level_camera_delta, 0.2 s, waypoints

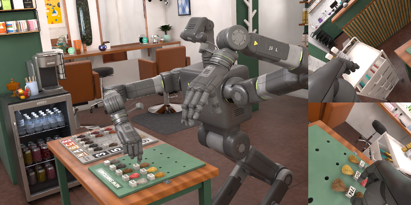R -114 524 1182, 0 100 0, 53 0 -85, 20, tips 15 22 125, 16 71 126, 6 43 74, -10 41 66, -21 39 60. L 110 281 889, 0 100 0, 85 0 53, 96, tips 15 12 123, 21 -106 124, 4 -106 125, -13 -107 122, -28 -104 102. Base. Camera 1430, -2 26 97, 100 8 0

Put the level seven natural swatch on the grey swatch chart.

R500501500498500499499t501500500i500500500m500500499r500500500l500501499 L500500500500500500500 B501500500
